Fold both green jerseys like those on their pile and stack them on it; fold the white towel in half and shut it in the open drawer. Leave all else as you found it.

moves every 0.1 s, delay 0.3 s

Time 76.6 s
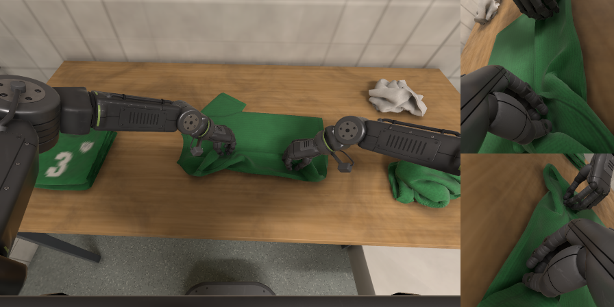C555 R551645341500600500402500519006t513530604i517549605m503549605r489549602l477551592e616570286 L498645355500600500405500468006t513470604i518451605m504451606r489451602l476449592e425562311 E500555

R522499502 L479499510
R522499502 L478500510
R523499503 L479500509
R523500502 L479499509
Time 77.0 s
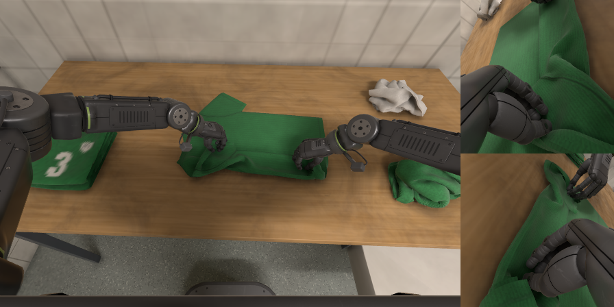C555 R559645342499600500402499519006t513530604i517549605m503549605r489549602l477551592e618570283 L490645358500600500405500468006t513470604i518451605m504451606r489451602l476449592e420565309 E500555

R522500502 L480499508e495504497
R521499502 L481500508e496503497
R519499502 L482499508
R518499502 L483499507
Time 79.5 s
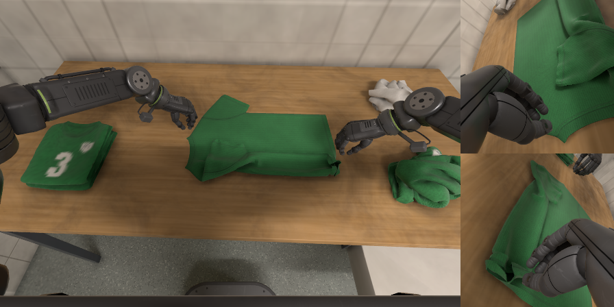C555 R585631346500600500402500519006t513530604i517549605m503549605r489549602l477551592e624564275 L469630368499600500406500467006t513470604i518451605m504451606r489451602l476449592e409561303 E500555

R489501498 L508496470500496500500
R489502498 L509496469499496499500e490483494
R489502498e498500504 L509497468499496499500e492484495
R489502498 L509497468499496499500
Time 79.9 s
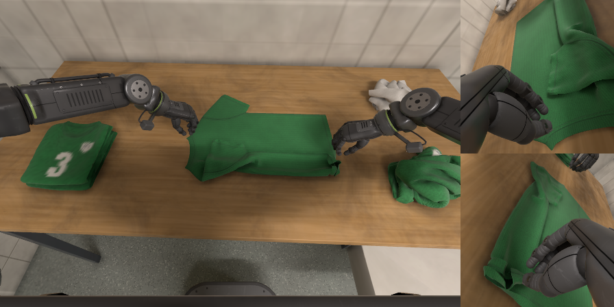C555 R582631346500600500402500519006t513530604i517549605m503549605r489549602l477551592e624564276 L471629360499600501407500463006t513470604i518451605m504451606r489451602l476449592e404557301 E500555

R489501498 L510497469500496500500
R489503498 L510498469500496500500
R489503498 L510499469499496500500
R489504498 L511499469499496499500e494499495
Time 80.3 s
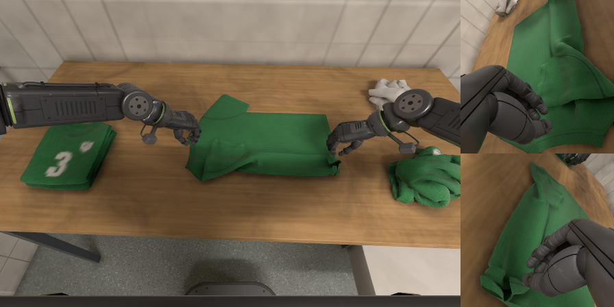C555 R579632345500600500402500519006t513530604i517549605m503549605r489549602l477551592e623564277 L475628349500600500409500458006t513470604i518451605m504451606r489451602l476449592e402551299 E500555

R490504499 L511499470499496500500
R490504499 L511500470499496500500
R490504499 L512500470500496500500
R490504499 L513502468500496500500
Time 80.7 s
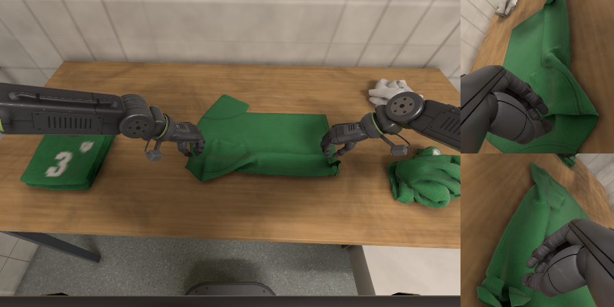C555 R575633345500600500402500519006t513530604i517549605m503549605r489549602l477551592e623564278 L478627339500600500411500454006t513470604i518451605m504451606r489451602l476449592e400549297 E500555

R490505499 L515504466500496500500
R490506499 L516506465500495499500
R490508499 L516508466500495499500
R490509499 L515511470500496499500
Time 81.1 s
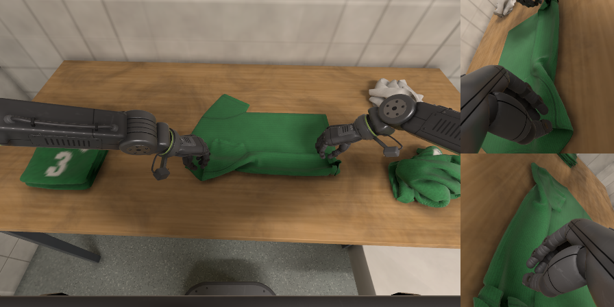C555 R572634345500600500402500519006t513530604i517549605m503549605r489549602l477551592e622565279 L483628329500600500414500450006t513470604i518451605m504451606r489451602l476449592e398553296 E500555

R491509499 L513513474500497500500
R492510499 L509515481500498500500
R493510500 L506517488
R494511500 L502520495
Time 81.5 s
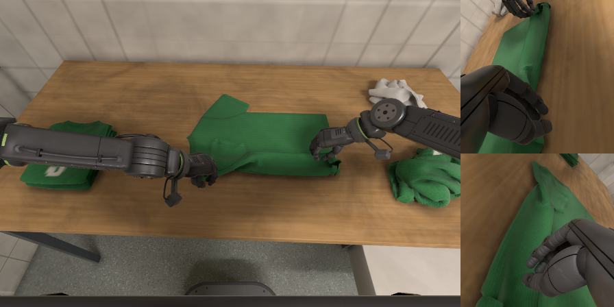C555 R568638345500600500402500519006t513530604i517549605m503549605r489549602l477551592e620567281 L489632318500600500416500445006t513470604i518451605m504451606r489451602l476449592e399561296 E500555

R495510499 L500523499
R496509499 L499521501
R497507499 L500517502e505507502
L500510501
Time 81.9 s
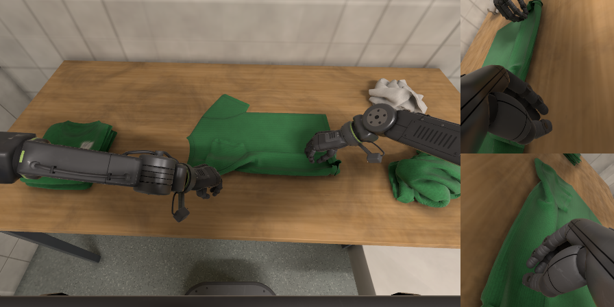C555 R566642345500600500402500519006t513530604i517549605m503549605r489549602l477551592e619569282 L490638316500600500417500444006t513470604i518451605m504451606r489451602l476449592e401568296 E500555

hold
hold
hold
hold
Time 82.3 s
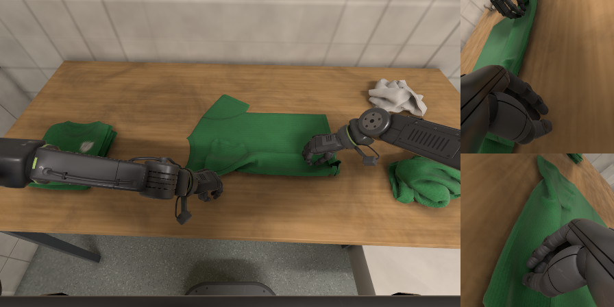C555 R566644345500600500402500519006t513530604i517549605m503549605r489549602l477551592e618570282 L490644316500600500417500444006t513470604i518451605m504451606r489451602l476449592e402570296 E500555

R500500499
R500501499
hold
R499501499
R499501499
R499501499
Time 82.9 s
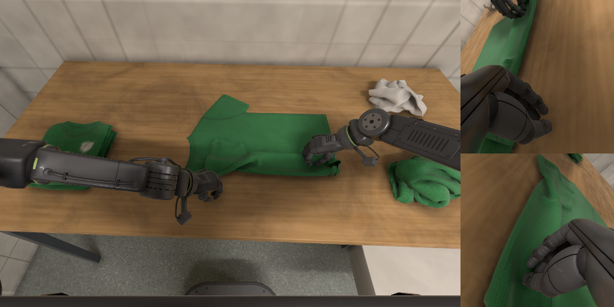C555 R566644345500600500402500519006t513530604i517549605m503549605r489549602l477551592e618570282 L490643316500600500417500444006t513470604i518451605m504451606r489451602l476449592e402570296 E500555

R500501499
R500501499
hold
R499500499
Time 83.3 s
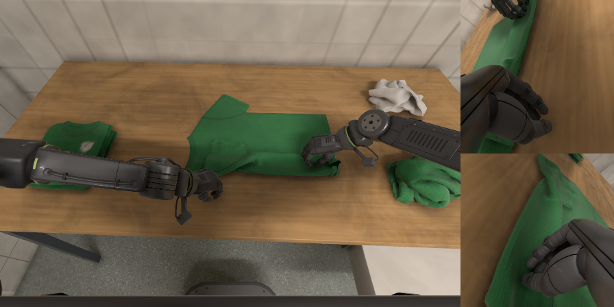C555 R566645345500600500402500519006t513530604i517549605m503549605r489549602l477551592e618570283 L490643316500600500417500444006t513470604i518451605m504451606r489451602l476449592e402570296 E500555

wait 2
L499500502
R499500499 L498500505
L497500508
L495499511
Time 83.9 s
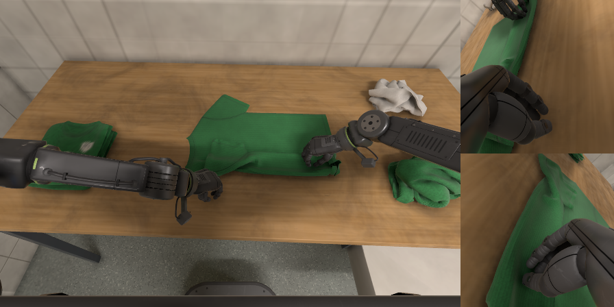C555 R566645345500600500402500519006t513530604i517549605m503549605r489549602l477551592e618571283 L490643316500600500417500444006t513470604i518451605m504451606r489451602l476449592e402570296 E500555

R500500499 L494499514
L494499516
R500500499 L493500517
L493500517
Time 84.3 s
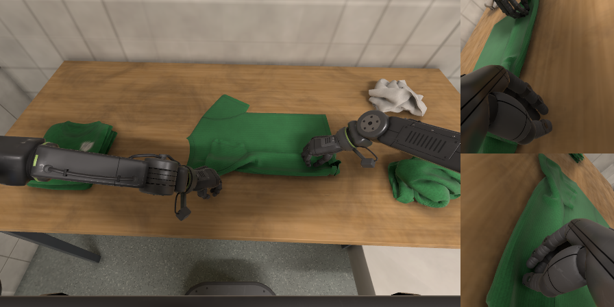C555 R566646345500600500402500519006t513530604i517549605m503549605r489549602l477551592e618571283 L489644320500600500417500444006t513470604i518451605m504451606r489451602l476449592e402568297 E500555

R499501499 L493500517
L494500517
L494500517
L493499517
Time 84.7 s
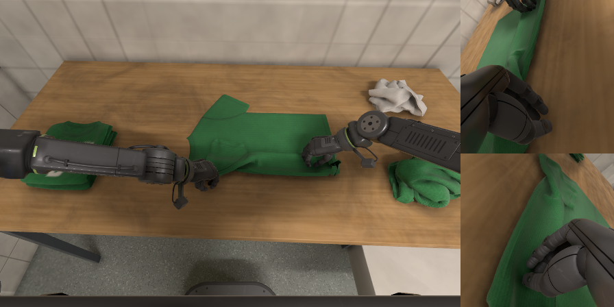C555 R566646345500600500402500519006t513530604i517549605m503549605r489549602l477551592e618571283 L487644326500600500417500444006t513470604i518451605m504451606r489451602l476449592e402566298 E500555

L493499517
R500500499 L493499517
L493500517e507489507
R500501499 L493500517e507489507
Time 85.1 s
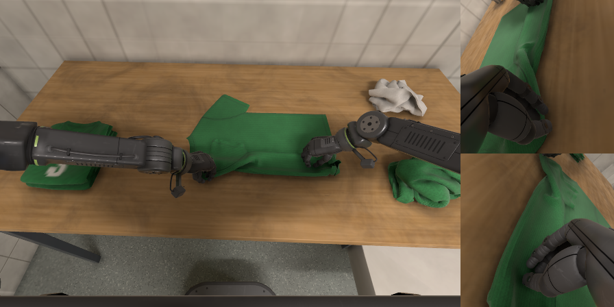C555 R566646345500600500402500519006t513530604i517549605m503549605r489549602l477551592e618571283 L485644332500600500417500444006t513470604i518451605m504451606r489451602l476449592e403563299 E500555

L493500517e509489508
L493500517
L493500517
R499501499i500500501 L493500517e508494506
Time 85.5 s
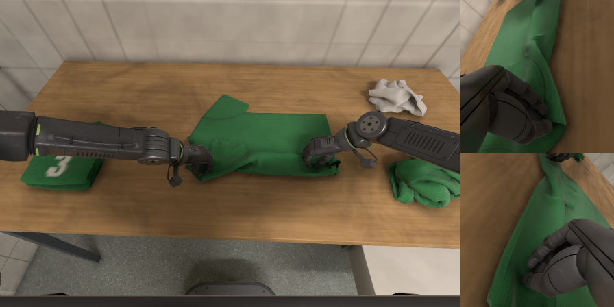C555 R566647345500600500402500519006t513530604i517549605m503549605r489549602l477551592e618571283 L482644338500600500417500444006t513470604i518451605m504451606r489451602l476449592e405559301 E500555

L493500517e504498503
L493500516e503501502
L494500515e502502501
L494500514e505502503
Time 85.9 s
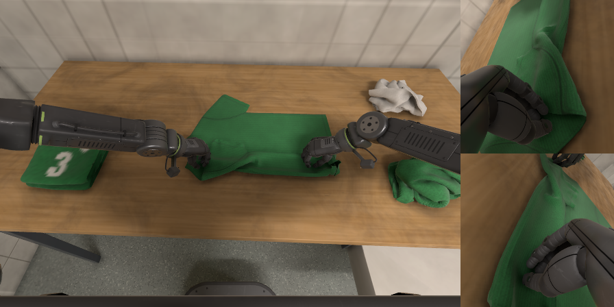C555 R566647345500600500402500519006t513530604i517548605m503549605r489549602l477551592e618571283 L480644345500600499417500444006t513470604i518451605m504451606r489451602l476449592e407557303 E500555

Rm500500501 L495500511e502503501
L496500508e502505501
R500501499i501502500 L498500504
hold
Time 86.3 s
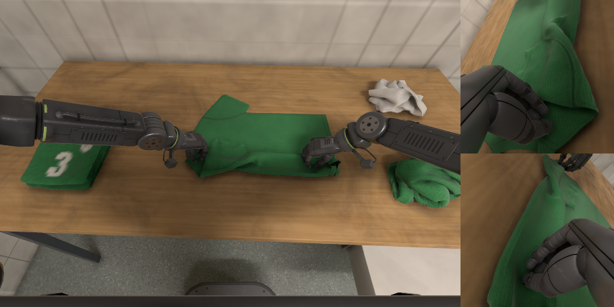C555 R566647345500600500402500519005t513530605i517548606m503549605r489549602l477551592e618572283 L478645350500600499417500444006t513470604i518451605m504451606r489451602l476449592e408558303 E500555

hold
Ri500502500
R500500499m500501500
hold
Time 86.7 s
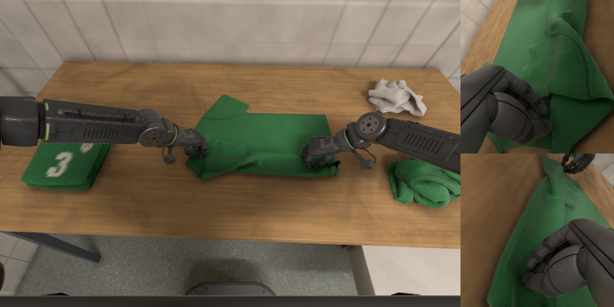C555 R566647345500600500402500519006t513530605i518548605m503548605r489549602l477551592e618572283 L477645352500600500417500444006t513470604i518451605m504451606r489451602l476449592e408559303 E500555

R500501499 L500497500500499500500t500502500i500499500m500499500r500499500l501499500
L500494501
L501490502500497500500t500504500i500496500m500496500r500496500l500496500
L503486504500495500500
L505483505500494500500t500505500i500495500m500495500r500495500l500495500
Ri499501501 L506482507501493500500t500505500i500495500m500495500r500495500l500495500
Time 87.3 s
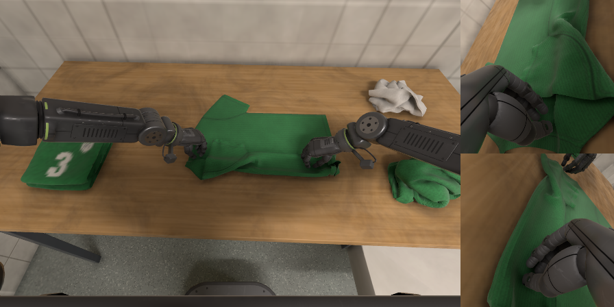C555 R566647345500600500402500519006t513530605i518549605m503548605r489549602l477551592e618572283 L477643353500600500418500443009t513472604i518450605m504450606r489450602l477448592e408558303 E500555

L507484507501491500500t500505500i500495500m500495500r500495500l500495500
L508487508500490500500t500506500i500494500m500494500r500494500l500494500
L510492507500489500500t500504500l500496500
L512495508500487500500t500507500i500493500m500493500r500493500l500493500
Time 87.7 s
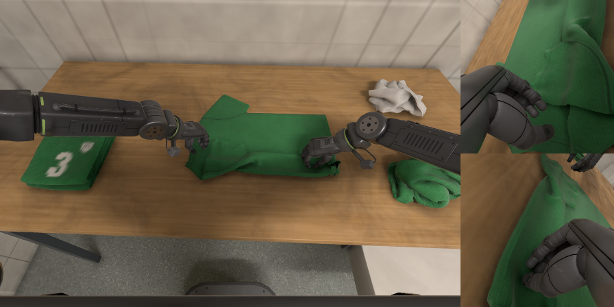C555 R566647345500600500402500519006t513530605i517549605m503548605r489549602l477551592e618572283 L479638355500600500422500438019t513477604i518445605m503445606r489444602l477442592e408556303 E500555

L515498508500485500500t500504500i500496500m500497500r500497500l500497500
Ri501501501m500501501 L517500509500483500500t500508500i500493500m500493500r500493500l500493500
L520501509501481500500t500504500i500497500m500497500r500497500l500497500
Ri501501500 L522502509501480500500t500508500i500492500m500492499r500492500l500492500
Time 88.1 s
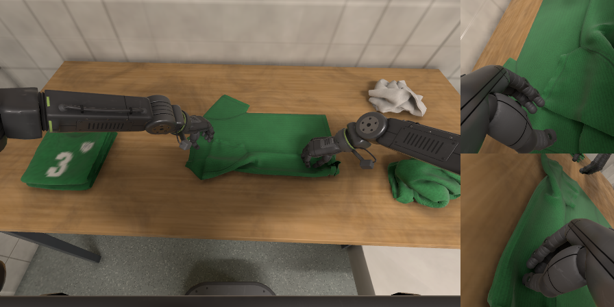C555 R566647345500600500402500519006t513530605i517549606m503548605r489549602l477551592e618572283 L483636358500600499433500425034t512484604i518437605m503437606r489437602l477435592e411558305 E500555

L523502508501480500500t500503500i500497500m500497499r500497500l500497500e524513510
L522502507501480500500t500508500i500492500m500492500r500492500l501495500e527511511
L520502506501482500500t500503500i500498500m500497500r500497500l500498499
L517503505501484500500t500508500i500493500m500492500r500492500l500495499
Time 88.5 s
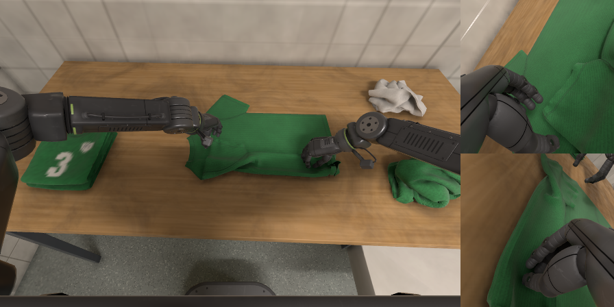C555 R566647345500600500402500519006t513530605i518548606m503548605r489549602l477551592e618572283 L491636362500600499453500412047t512490604i518431605m503431605r489430602l477428592e417563308 E500555

L513505503500488500500t500503500i500497500m500497500r500497500l500498499
L508508501500491500500t500508500i500492500m500493500r500493500l500495498
Rm500502500 L504512500501494500500m500495500l500495498
L502518499501496500500
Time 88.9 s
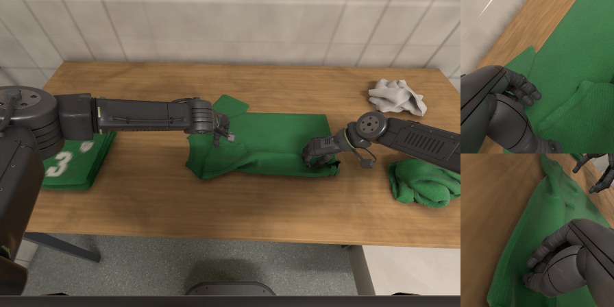C555 R566647345500600500402500519006t513530604i518549605m503549605r489549602l477551592e618571283 L497637364500600500471500404060t512497604i518425605m503424605r489424602l477424591e425566311 E500555

L500520499
L500518499500499500500
Ri499500500 L500513499
Rm499501501
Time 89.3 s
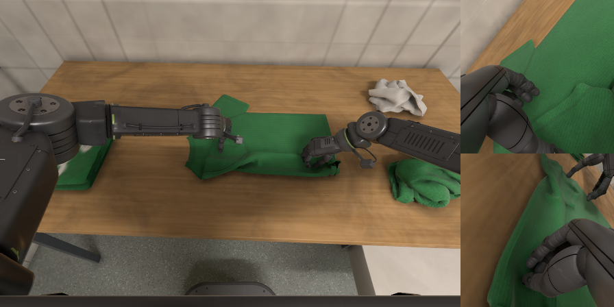C555 R566647345500600500402500519006t513530604i518549605m504549605r489549602l477551592e618571283 L498642364500600500477500403070t512502604i518419605m503420605r489420602l477419589e428569311 E500555

hold
hold
Rt500499500
hold
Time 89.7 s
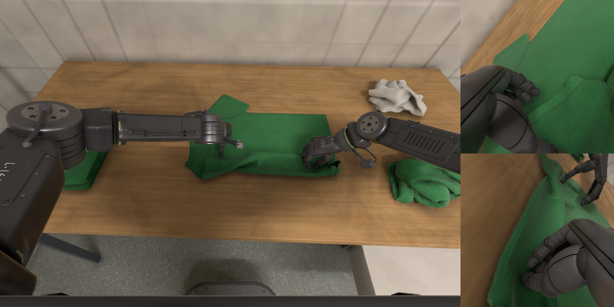C555 R566647345500600500402500519006t513530604i517549605m503549605r489549602l477551592e618571283 L498646364500600500477500403071t512502604i518419605m503419605r489419602l477419589e429573311 E500555

Ri501500500m501500500 L499500499t500497500i500503500m500502500r500502500
Lt501493501r500506500l500505502
L499500497t500498500i500502500m500502500r500502500l500499500
L499499496t500496500i500502500r500505500l500503501
R500500499500500499500 L498499496t500487500i500507500m500504500r500504500l500504501
Rm500501501 L498499496t500497500i500505500m500505500r500503500l500503501
L498500496t500497500i500505500m500505500r500504500l500505501
R499501499 L499500495t500501500m500505500
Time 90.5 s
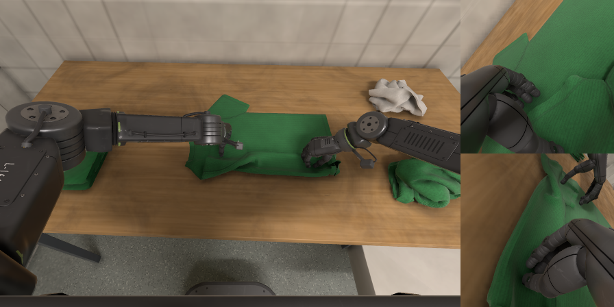C555 R566647345500600500402500519006t513530604i518548605m504549605r489549602l477551592e618571283 L498646363500600500477500403063t512498605i518423605m503421605r489424602l477421590e429573310 E500555

L499500495t500495500i500503500m500501500r500504500l500505501
L499499495t500500499m500502500r500502500e501498501
L498499496t500497500i500505500m500505500r500505500l500505500e500497501
Ri499501500m499501500 L498499496t500497500i500505500
